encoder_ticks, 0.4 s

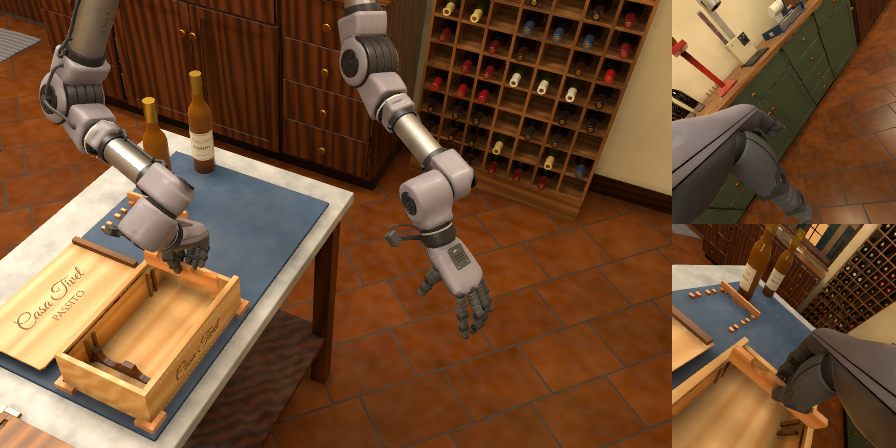R joints -19 22 108 54 -104 -112, 209 -298 143, 0 0 -100, -54 84 0, 3, tips 15 35 124, 21 53 126, 5 52 124, -11 50 122, -28 49 109. L joints 29 -13 50 160 43 -167, 617 15 160, 0 0 -100, -100 0 0, 96, tips 15 12 123, 26 -105 124, 5 -106 125, -16 -106 122, -40 -102 103. Torso joints 682. Base. Camera 1088 -697 1115, -55 50 -68, 64 77 5
1836,2294,3275,2665,868,770,3,15,35,124,21,53,126,5,52,124,-11,50,122,-28,49,109,2380,1895,2615,3873,2542,144,96,15,12,123,26,-105,124,5,-106,125,-16,-106,122,-40,-102,103,682,0,0,2048

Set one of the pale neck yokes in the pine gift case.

1851,2279,3229,2652,873,743,0,17,51,119,20,41,121,5,50,123,-11,47,120,-28,49,109,2379,1895,2615,3873,2543,144,96,15,12,123,26,-105,124,5,-106,125,-16,-106,122,-40,-102,103,682,0,0,2048
